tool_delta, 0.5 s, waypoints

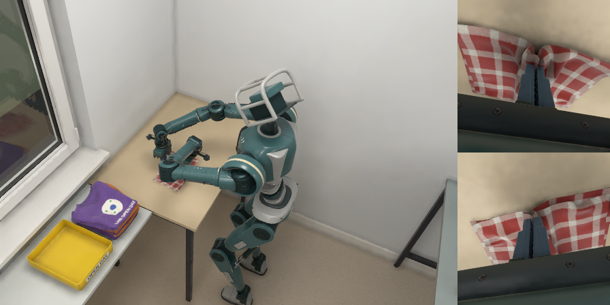R -224 1608 1530, 6 100 -2, 36 0 93, 2. L -110 1606 1491, -22 97 10, -36 1 -93, 2. Base. Camera 1649, 5 70 71, 100 -7 0

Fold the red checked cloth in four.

R502501522500500500498 L505500522500500500498 B500500500
